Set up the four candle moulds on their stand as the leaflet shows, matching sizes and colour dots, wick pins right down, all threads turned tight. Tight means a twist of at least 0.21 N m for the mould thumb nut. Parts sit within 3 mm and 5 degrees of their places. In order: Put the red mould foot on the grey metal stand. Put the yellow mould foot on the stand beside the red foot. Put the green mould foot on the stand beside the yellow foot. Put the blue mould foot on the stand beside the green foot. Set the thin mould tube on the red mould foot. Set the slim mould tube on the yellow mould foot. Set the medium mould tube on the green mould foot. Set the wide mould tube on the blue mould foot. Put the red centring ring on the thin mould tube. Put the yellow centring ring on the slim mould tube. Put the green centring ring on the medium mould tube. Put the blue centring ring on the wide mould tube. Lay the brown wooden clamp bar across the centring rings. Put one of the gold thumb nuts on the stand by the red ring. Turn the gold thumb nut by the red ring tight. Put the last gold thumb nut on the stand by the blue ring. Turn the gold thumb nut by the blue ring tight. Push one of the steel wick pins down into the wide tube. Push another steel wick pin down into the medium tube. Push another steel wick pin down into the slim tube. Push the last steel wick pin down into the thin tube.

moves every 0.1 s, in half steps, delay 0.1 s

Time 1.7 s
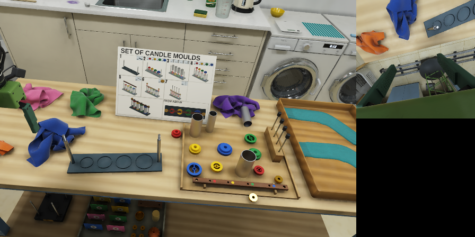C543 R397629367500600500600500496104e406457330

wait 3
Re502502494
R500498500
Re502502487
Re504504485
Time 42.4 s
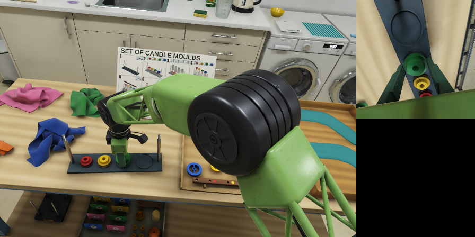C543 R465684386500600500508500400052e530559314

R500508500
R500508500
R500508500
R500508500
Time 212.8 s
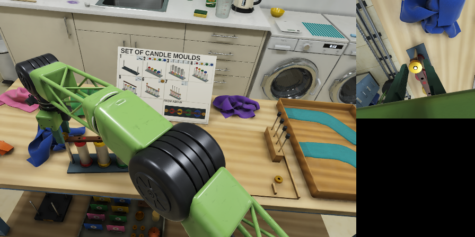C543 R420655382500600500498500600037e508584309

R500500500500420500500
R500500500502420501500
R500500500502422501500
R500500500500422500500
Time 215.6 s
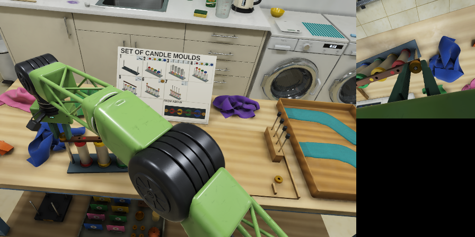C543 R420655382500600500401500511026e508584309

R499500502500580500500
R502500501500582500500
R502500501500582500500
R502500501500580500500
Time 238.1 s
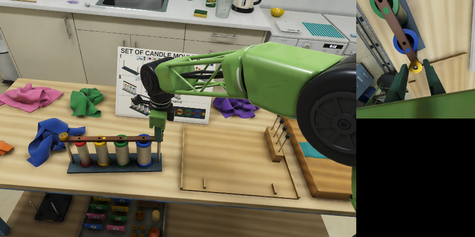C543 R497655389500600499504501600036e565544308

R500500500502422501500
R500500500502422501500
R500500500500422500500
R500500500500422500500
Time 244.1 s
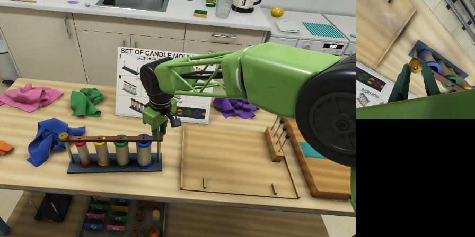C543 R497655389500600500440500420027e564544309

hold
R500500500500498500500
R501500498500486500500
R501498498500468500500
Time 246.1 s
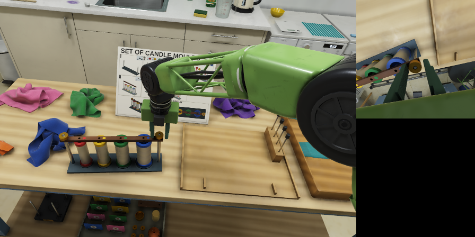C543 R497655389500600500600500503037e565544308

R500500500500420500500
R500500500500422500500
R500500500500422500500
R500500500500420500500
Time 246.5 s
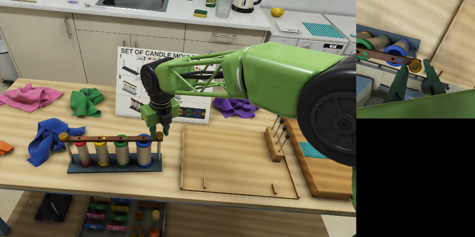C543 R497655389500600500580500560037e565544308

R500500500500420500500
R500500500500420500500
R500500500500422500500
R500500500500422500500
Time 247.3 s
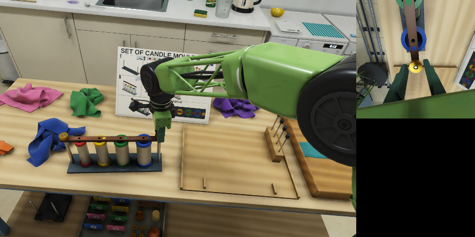C543 R497655389500600500469500595037e565544308

R500500500500420500500
R500500500500420500500
R500500500500422500500
R500500500500422500500
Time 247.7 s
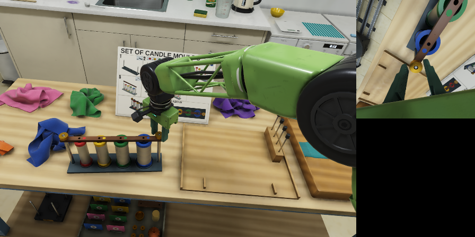C543 R497655389500600500420500559037e565544308

R500500500500420500500
R500500500500420500500
R500500500500420500500
R500500500500422500500
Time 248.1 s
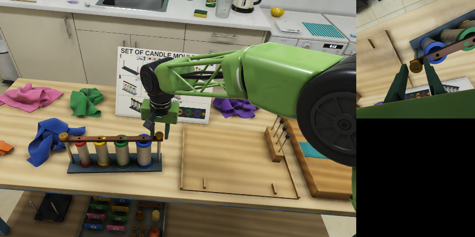C543 R497655389500600500400500502037e564544308

R500500500500440500500
R500500500500472500500
hold
hold
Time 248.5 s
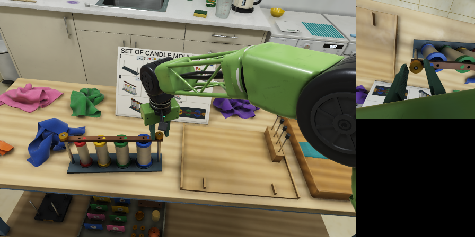C543 R497655389500600500408500460037e564544308

R500500500500500500485
hold
hold
hold
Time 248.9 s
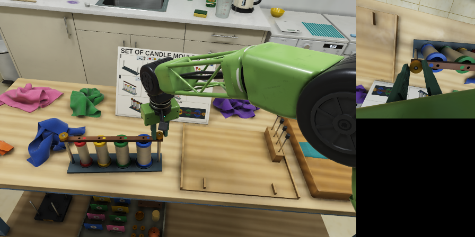C543 R497655389500600500408500460027e564544308

hold
hold
R500500500500518500494
R500500500500550500500
R500500500500572500500
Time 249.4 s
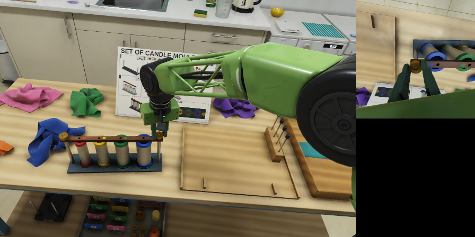C543 R497655389500600500405500470027e564544308

R500500500500578500500
R502500501500578500500
R502500501500578500500
R502500501500580500500
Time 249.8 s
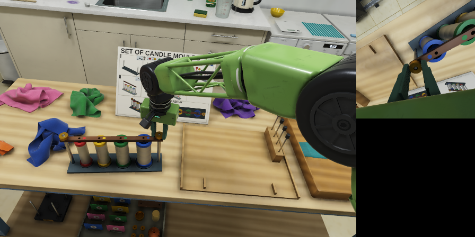C543 R497655389500600500404500529027e564544308

R502500501500580500500
R502500501500578500500
R502500501500578500500
R502500501500578500500
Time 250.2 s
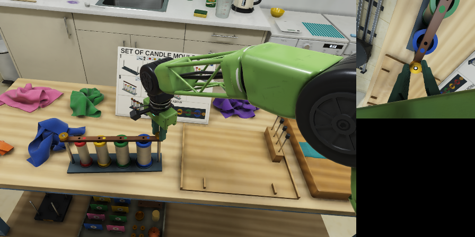C543 R497655389500600500439500579027e564544308

R502500501500578500500
R503500500500578500500
R503500500501578498500
R503500500501578498500
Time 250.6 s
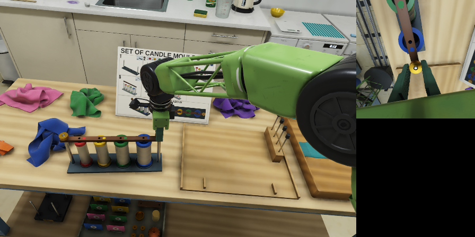C543 R497655389500600500495500600027e565544308

R503500500500578500500
R503500500500578500500
R503500500498578499500
R503500500498578499500
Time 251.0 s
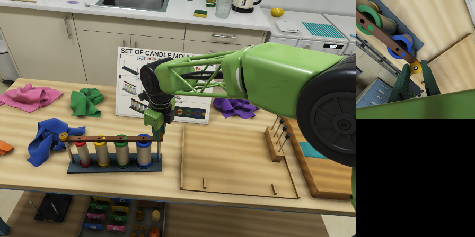C543 R497655389500600500553500585027e564544308

R503500500500578500500
R501500498500578500500
R501500498498580499500
R501500498498580499500
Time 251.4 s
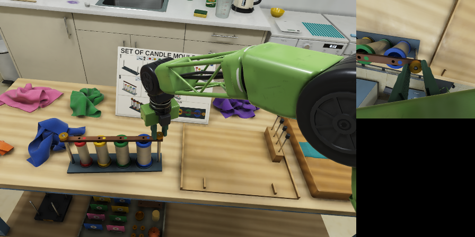C543 R497655389500600500592500539027e565544308

R501500498500578500500
R501500498500578500500
R501500498500578500500
R501500498500578500500
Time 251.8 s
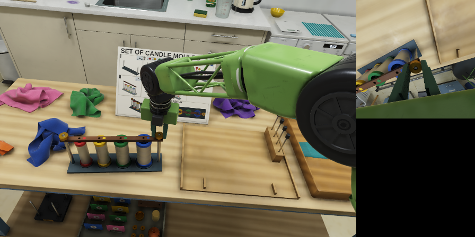C543 R497655389500600500598500479027e565544308

R501500498500578500500
R501500498500578500500
R501500498500578500500
R501500498500578500500
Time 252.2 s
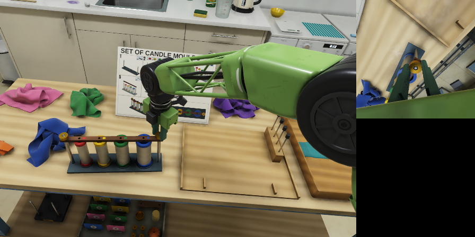C543 R497655389500600500568500427027e565544308

R501500498500578500500
R500500500500578500500
R500500500500578500500
R500500500500578500500
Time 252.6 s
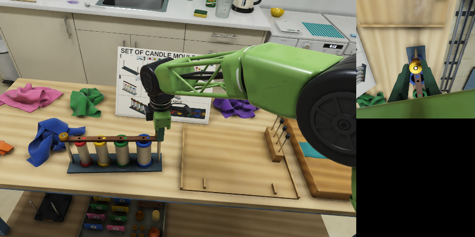C543 R497655389500600500514500401027e564544308

R500500500500578500500
R500500500500578500500
R500500500500578500500
R500500500500554500500
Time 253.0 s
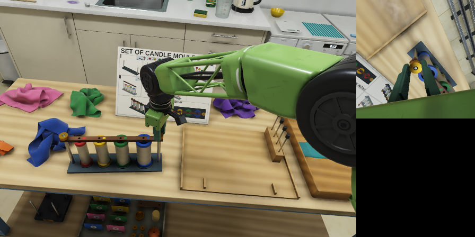C543 R497655389500600500455500411027e564544308

R500500500500522500500
hold
hold
R500500500500500500510
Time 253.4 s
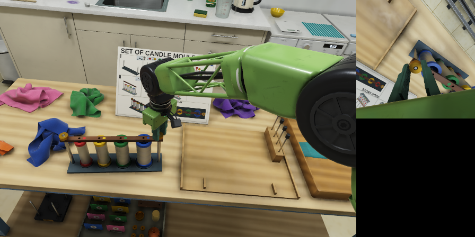C543 R497655389500600500441500420027e564544308

hold
hold
hold
R500500500500494500500
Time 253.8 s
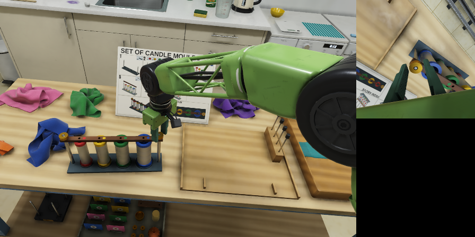C543 R497655389500600500440500420037e564544308

R500498500500480500500
R499498502500464500500
R499500502500442500500
R500502500500426500500
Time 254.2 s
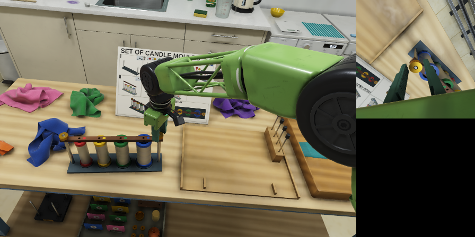C543 R497655389500600500459500409037e564544308

R500500500500422500500
R500498500500422500500
R500500500500422500500
R500500500500420500500
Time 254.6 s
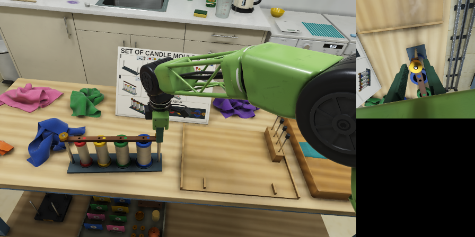C543 R497655389500600500518500402037e564544308

R500500500500420500500
R500500500500422500500
R500500500500422500500
R500500500500420500500
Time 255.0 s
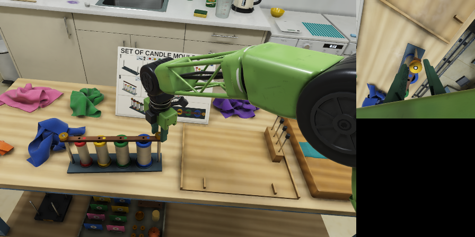C543 R497655389500600500572500430037e564544308

R500500500498420499500
R500500500498420499500
R500500500500422500500
R500500500500422500500
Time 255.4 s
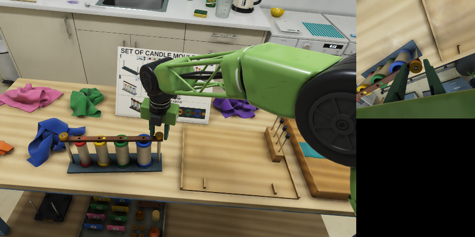C543 R497655389500600500599500485037e564544308

R500500500500420500500
R500502500500420500500
R500498500500422500500
R500500500500422500500
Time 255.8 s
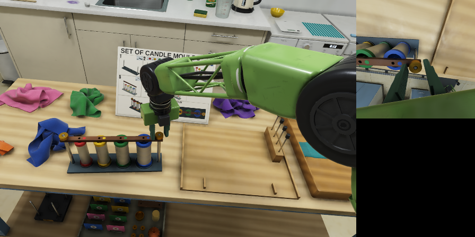C543 R497655389500600500589500545037e564544308

R500500500500420500500
R500500500500420500500
R500500500500420500500
R500500500500422500500
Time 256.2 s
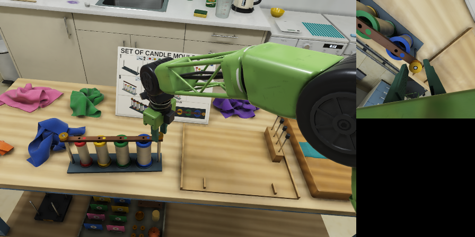C543 R497655389500600500547500588037e564544308

R500500500500422500500
R500500500500420500500
R500500500500420500500
R500500500500422500500
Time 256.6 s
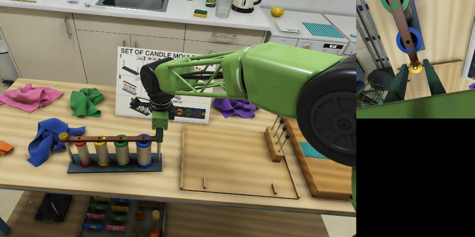C543 R497655389500600500487500599037e564544308

R500500500500422500500
R500500500500420500500
R500500500500420500500
R500500500500422500500
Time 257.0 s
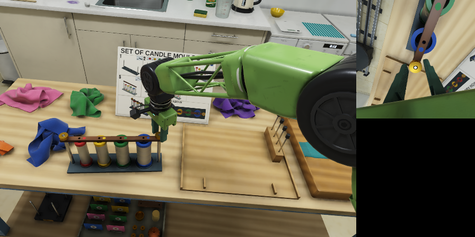C543 R497655389500600500432500573037e565544308

R500500500500422500500
R500500500500420500500
R500500500500420500500
R500500500500420500500
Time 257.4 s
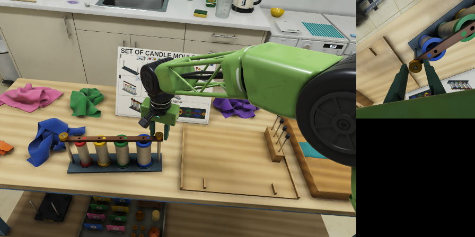C543 R497655389500600500402500520037e565544308

R500500500500422500500
R500500500500424500500
R500500500500448500500
R500500500500480500500
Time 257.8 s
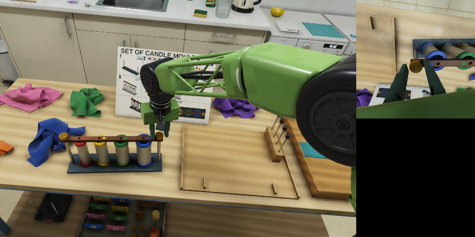C543 R497655389500600500407500463037e564544308

hold
R500500500500502500485
hold
R500500500500500500500
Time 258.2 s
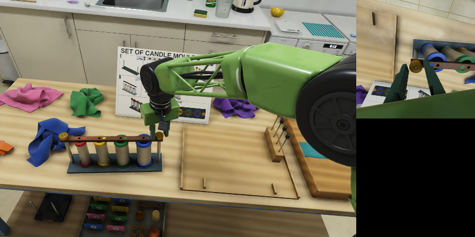C543 R497655389500600500408500460032e564544308

hold
R500500500500502500500
R500500500500528500494
R500500500500560500500
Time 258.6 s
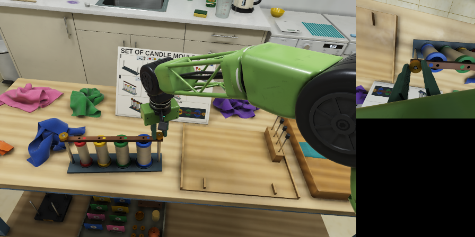C543 R497655389500600500407500463027e564544308

R500500500500574500500
R500500500500578500500
R500500500500578500500
R500500500500578500500
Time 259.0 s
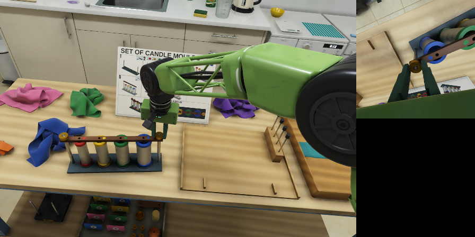C543 R497655389500600500402500519027e564544308

R500500500500578500500
R500500500500578500500
R500500500500578500500
R500500500500578500500
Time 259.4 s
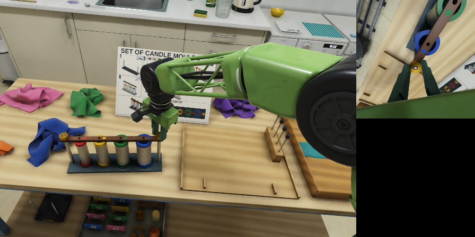C543 R497655389500600500431500572027e564544308

R500500500500578500500
R500500500500578500500
R500500500500578500500
R500500500500578500500
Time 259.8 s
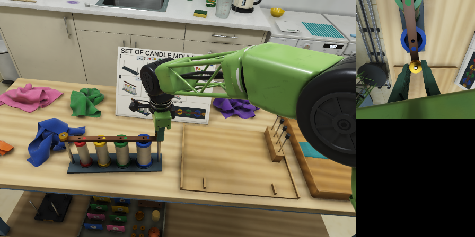C543 R497655389500600500484500599027e565544308

R500500500500580500500
R500500500500580500500
R500500500500578500500
R500500500500578500500
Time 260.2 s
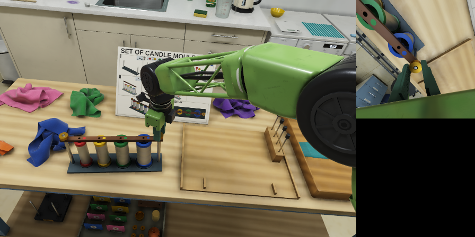C543 R497655389500600500544500590027e565544308

R500500500500578500500
R500500500500578500500
R500500500500578500500
R500500500500578500500
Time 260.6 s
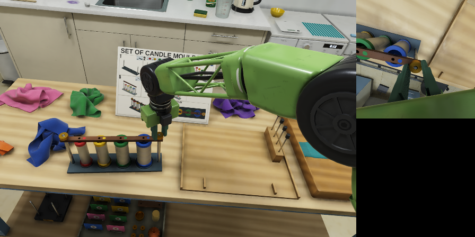C543 R497655389500600500587500549027e564544308

R500500500500578500500
R500500500500578500500
R500500500500578500500
R500500500500578500500
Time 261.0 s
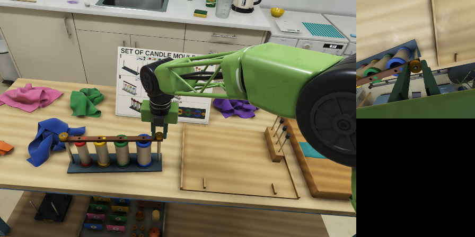C543 R497655389500600500600500490027e564544308

R500500500500578500500
R500500500500578500500
R500500500500578500500
R500500500500578500500
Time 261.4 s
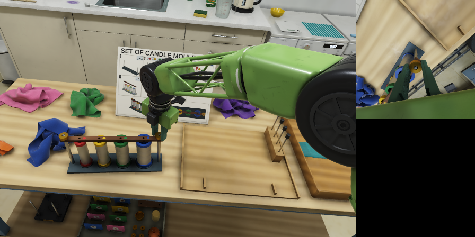C543 R497655389500600500576500435027e564544308

R500500500500580500500
R500500500500580500500
R500500500500578500500
R500500500500578500500
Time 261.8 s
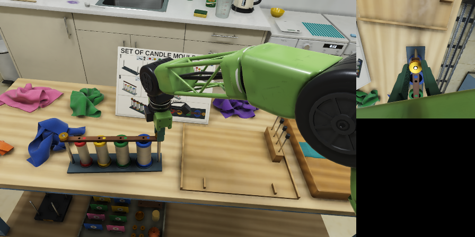C543 R497655389500600500525500403027e564544308

R500500500500578500500
R500500500500578500500
R500500500500578500500
R500500500500572500500
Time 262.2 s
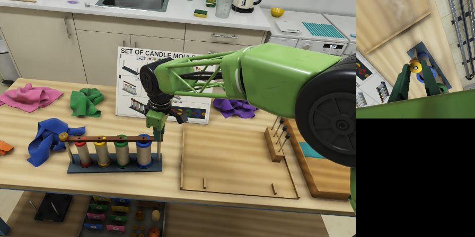C543 R497655389500600500465500406027e564544308

R500500500500544500500
hold
R500500500500502500500
hold
